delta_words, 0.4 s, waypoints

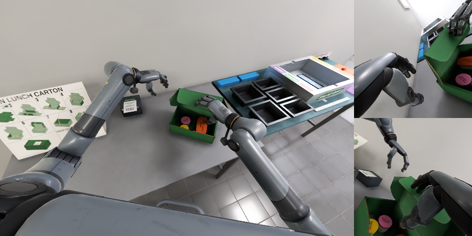R 117 455 386, -42 77 48, -40 -63 67, 78, tips 17 -2 123, 28 94 125, 6 92 125, -17 100 120. L -88 420 513, 26 95 20, -74 32 -59, 54, tips 17 -12 124, 27 -82 125, 6 -82 125, -16 -82 121. Base. Head 8 52. Camera 1445, 0 79 62, 100 0 0

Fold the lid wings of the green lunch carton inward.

R right 8 up 2 near 11 tipnear 3 ccw 3 tipright 2 close 15t500511500i499491500m500491500r501487501 L down 1 away 1 tipaway 0 open 1t500500500i500500500m500500500r500500500
